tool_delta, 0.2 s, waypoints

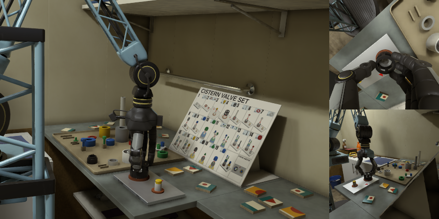R -55 377 1055, 0 100 0, 12 0 99, 51, tips 0 -35 176, 30 27 177, 0 40 179, -30 27 177. Base. Camera 447, 1 19 98, 100 -6 0

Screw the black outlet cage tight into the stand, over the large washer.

R502502500500500553485t500505499i500502500m500492499r500502500 B500500500
